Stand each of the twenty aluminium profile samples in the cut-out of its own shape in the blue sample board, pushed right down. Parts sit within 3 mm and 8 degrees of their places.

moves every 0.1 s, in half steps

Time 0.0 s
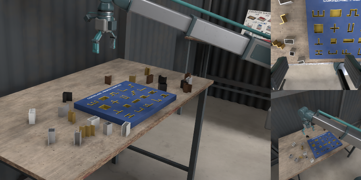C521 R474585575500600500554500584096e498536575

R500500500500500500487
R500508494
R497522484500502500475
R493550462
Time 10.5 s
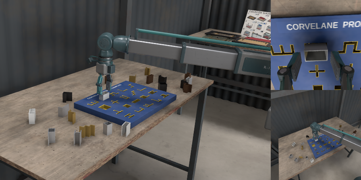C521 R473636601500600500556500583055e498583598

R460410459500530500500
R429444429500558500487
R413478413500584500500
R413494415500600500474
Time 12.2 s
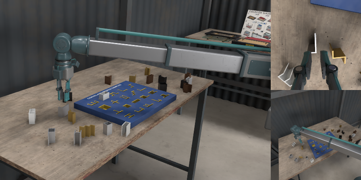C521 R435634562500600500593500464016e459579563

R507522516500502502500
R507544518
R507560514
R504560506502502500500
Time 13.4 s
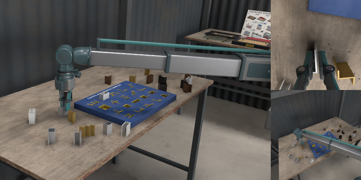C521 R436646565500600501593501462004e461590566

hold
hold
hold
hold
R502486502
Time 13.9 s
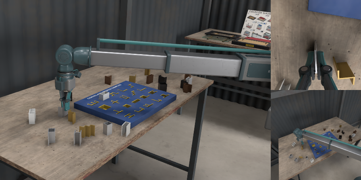C521 R436646565500600501593501462002e461590566

R506468506500500498500
R523438519
R543420538500502500500
R572422563500504500500
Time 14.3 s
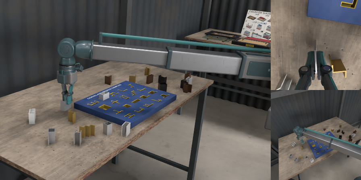C521 R439638568500600501592500462002e464582568

R597436585500506500500
R612462596500508500500
R618478600500508500500
R620492602500508498500
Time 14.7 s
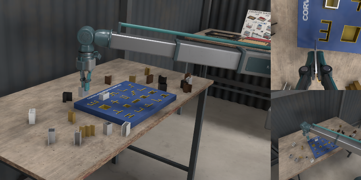C521 R457629584500600501591501458002e482574583

R620498602500508498500
R620500602500510498500
R620500604500510500500
R622500604500510500500
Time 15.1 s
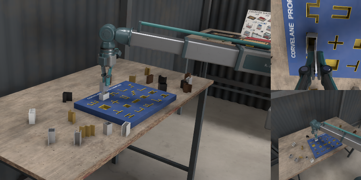C521 R478629602500600500588500453002e503574599

R620500602500508500500
R620500602502508500500
R620500602502508498500
R620506602502508498500
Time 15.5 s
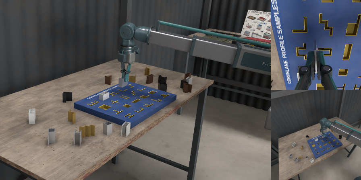C521 R499629620500600500586500448002e524575615

R616514598500508498500
R599528584500506500500
R577538567500504500500
R548540540
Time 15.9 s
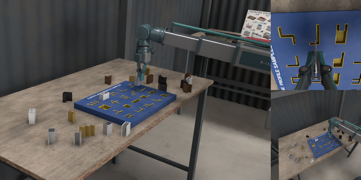C521 R518633636500600500584500445002e541578628

R525536521
R510524508
hold
hold
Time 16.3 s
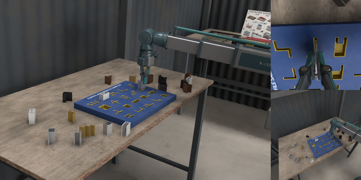C521 R521638639500600500583500445002e544583630

hold
R498504500
R498510500500502500500
R498520500
R500528500
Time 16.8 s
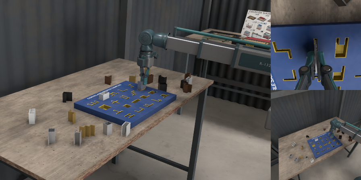C521 R521639639500600500583500444002e544584630

R500530500
R500526500
R500516500
hold
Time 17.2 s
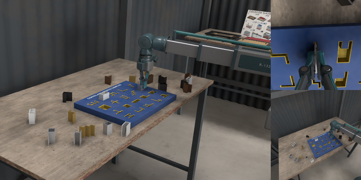C521 R521644639500600500583500444002e544588630

hold
R500502500500500500510
R500502500500500500508
hold
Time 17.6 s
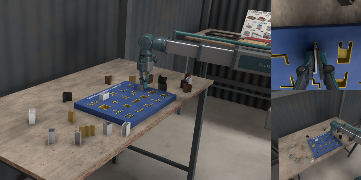C521 R521644639500600500583500444015e544588630

hold
hold
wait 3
R500484500
R502466502
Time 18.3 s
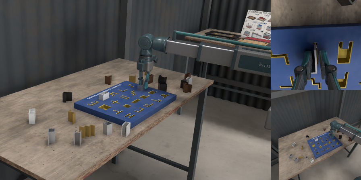C521 R521643639500600500583500444014e544588630

R508438512
R519422529500502500500
R540436565500506500500
R564464600500510500514
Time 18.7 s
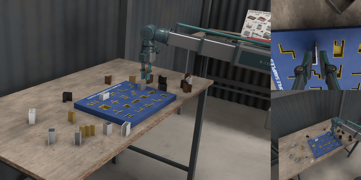C521 R524632643500600501582500443014e547578634

R579490623500512500500
R585498631500514500529
R585500629500514500500
R583500625500514500525
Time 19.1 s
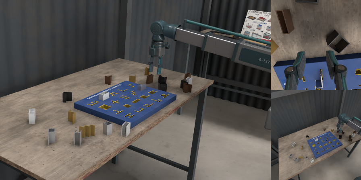C521 R538630666500600500577500437043e559576653

R572504611500512500500
R559508594
R540514565502506498500
R523518537
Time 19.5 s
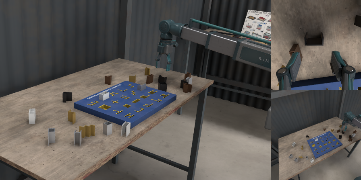C521 R548631682499600500574500433057e569578669

R511514516
R504508506500500500500
hold
hold
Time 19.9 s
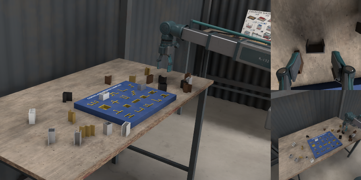C521 R550633685500600500573500432057e570579670

hold
R496512498
R494526496500502500500
R494548496500504500500
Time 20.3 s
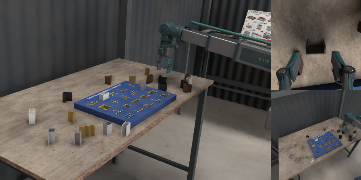C521 R550635685500600500573500432057e570581670

R496562498500506500500
R500558498
R500542500
R500522500
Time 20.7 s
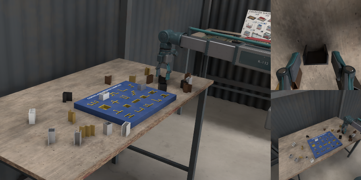C521 R549645685500600500571500430057e569589670

R500510500
hold
R500502500
R500500500500502500460
R500500500500502500460
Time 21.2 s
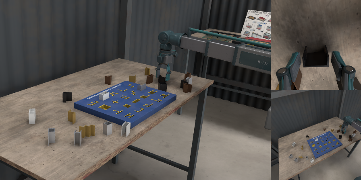C521 R549646685500600500571500429057e569590670

R500500500500500500460
hold
R500500500500500500460
R500500500500500500490
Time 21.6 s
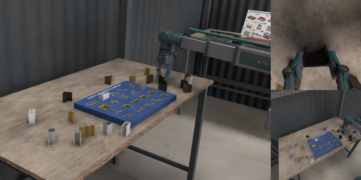C521 R549646685500600500571500429043e569590670

R500500500500500500490
R500500500500500500490
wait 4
R500482500
R498462496500498500500
R491434472500492500500
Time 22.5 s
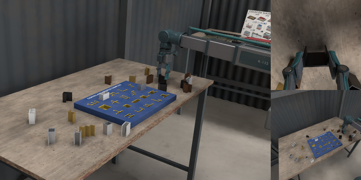C521 R549644685500600500571500430043e569588670

R482420443500482500500
R468430401500468500500
R459454369500456500500
R453480352500444500500
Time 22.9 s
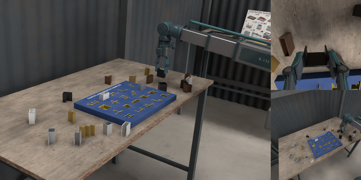C521 R545632670500600500582500442043e566578657

R450492346500436500500
R452498348498428500500
R452500350498422500500
R453500352498416500500
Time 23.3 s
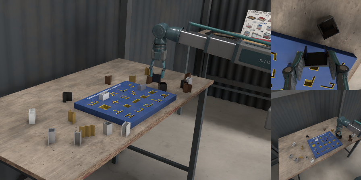C521 R536631643500600501598500481043e559577633

R453500354498414500500
R453500354498414500500
R453502354500414500500
R453502352500416500500
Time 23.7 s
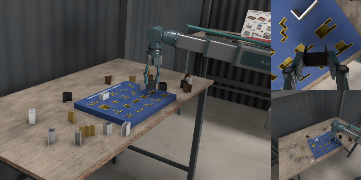C521 R528631617500600500594500533043e552577611

R452502350500420500500
R452502348498428500500
R452506350498436500500
R457516365498450500500
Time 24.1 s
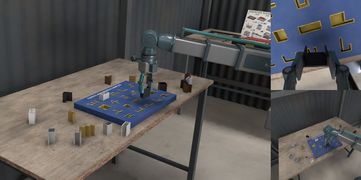C521 R521631594500600501573500568043e544577588

R464526389498462500500
R477532427498478500500
R486532458500488500500
R495522484
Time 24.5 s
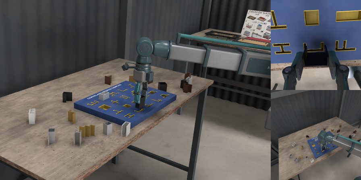C521 R515636575500600500556500583043e540582575

hold
hold
hold
R500504500498500500500
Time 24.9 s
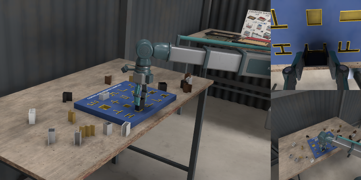C521 R515638574500600501555499583043e540583574

R500510500
R500520500
R500528500
R500530500
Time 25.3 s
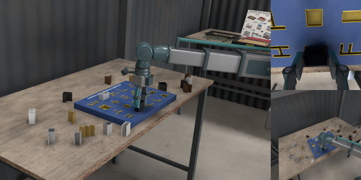C521 R515641574500600500555500583043e540585575

R500526500
R500516500
hold
hold
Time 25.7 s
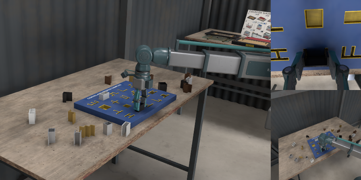C521 R515644574500600500555500583043e540588575

R500502500500500500510
hold
hold
hold
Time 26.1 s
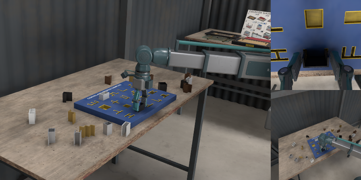C521 R515644574500600500555500583053e540588575

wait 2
R500484500
R500462500
R498424496
R489400486
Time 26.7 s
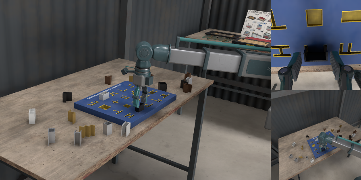C521 R515638574500600500555500583053e540583574

R462412449500506500500
R433446408500510500485
R411478377500514498500
R403494365500516500500
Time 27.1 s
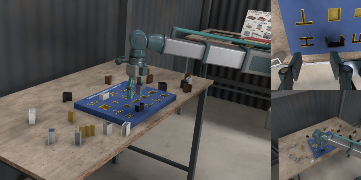C521 R505626561500600500559500581048e530573563

R403502365500518500500
R405510369500518500500
R416522385500514500500
R432532404500510500500
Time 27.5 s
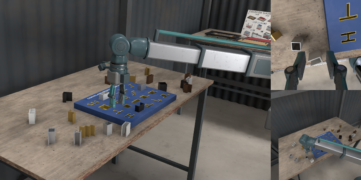C521 R489628538501600501567499574038e513574542

R458536438
R477532467
R492522488
hold
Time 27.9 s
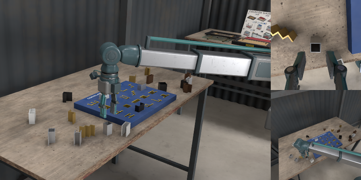C521 R483633530501600501569499572038e507579535

hold
hold
hold
R500512502498502502500
R500526502498504502500
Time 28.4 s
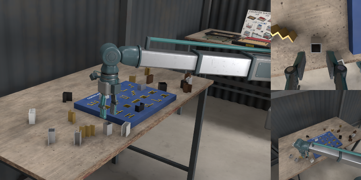C521 R483634529500600500569499572038e507579535

R500548502500508500500
R500560502500508500500
R500556500500506500500
R500542500500504500500
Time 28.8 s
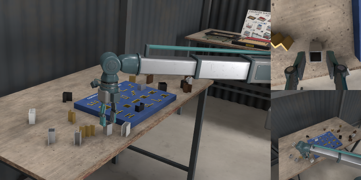C521 R483643530500600500572500569038e508587535

R500522500
hold
R500504500
R500502500500500500462
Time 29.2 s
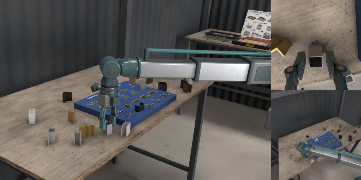C521 R483646530500600500573500569038e508590535

hold
R500500500
hold
hold
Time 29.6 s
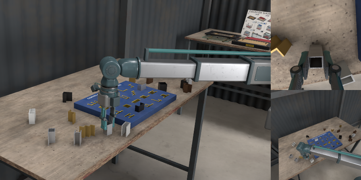C521 R483646530500600500573500569024e508590535

hold
hold
hold
R500488502
R502472510
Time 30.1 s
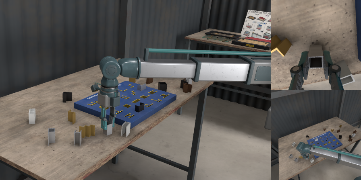C521 R483646530500600500573500569024e508590535

R511452534500496500500
R522438561500494500500
R533442595500490500500
R542456621500486500500
